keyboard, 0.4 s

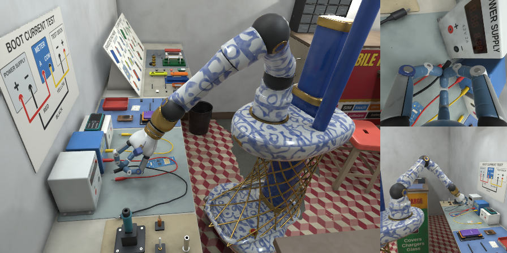R -186 558 568, -61 75 -25, -66 -32 68, 4, tips 0 -11 132, 7 4 131, -8 6 132. Base. Camera 622, 3 56 83, 100 -5 0

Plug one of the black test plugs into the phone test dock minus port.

> a11 r8 w87 k1 e7 j4 x4 thumb 0 3 -1 index -3 -2 -2 middle 4 -2 -2
